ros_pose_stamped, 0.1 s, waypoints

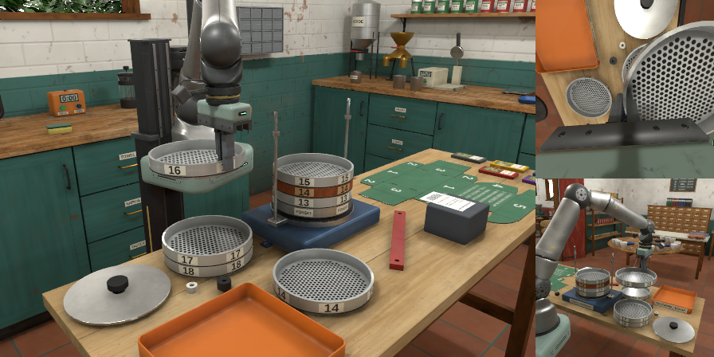R 442 -358 248, 1 0 -100, -97 25 -1, 5. Base. Camera 961 -1010 512, -51 79 -34, 84 54 0
pose: {position: {x: 0.4419, y: -0.3578, z: 0.2479}, orientation: {x: -0.612, y: 0.791, z: -0.003, w: 0.003}}
gripper: {position: 0.0050}
base: {forward: 0.0000, left: 0.0000, turn_left: 0.000}

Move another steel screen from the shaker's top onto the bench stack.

pose: {position: {x: 0.4449, y: -0.3604, z: 0.1831}, orientation: {x: -0.612, y: 0.791, z: 0.001, w: 0.000}}
gripper: {position: 0.0000}
base: {forward: 0.0000, left: 0.0001, turn_left: 0.000}
